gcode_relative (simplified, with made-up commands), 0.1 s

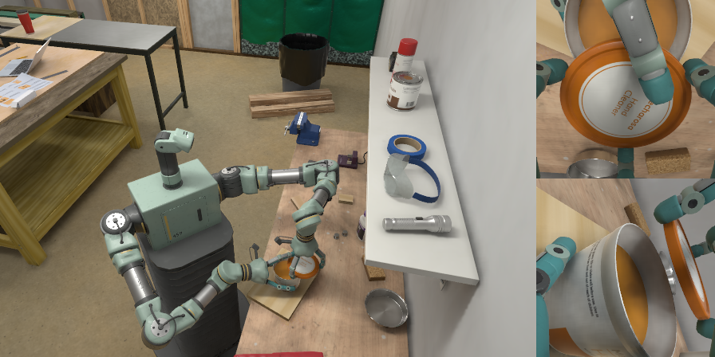R 369 264 84, 27 93 -25, 86 -12 49, 126, tips 0 -58 153, 71 41 147, -58 45 150. L 413 299 138, 2 1 -100, -98 17 -1, 109, tips 0 62 147, 54 -31 146, -56 -32 147. Camera 995 -237 1213, -63 42 -65, 54 84 1

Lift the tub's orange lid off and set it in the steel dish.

T1 G91 G1 X-2.7 Y-8.0 Z0.5 A0.0 B0.0 C0.0 S125.9
T2 G91 G1 X17.9 Y14.1 Z-0.7 A0.7 B-0.7 C-3.7 S94.1
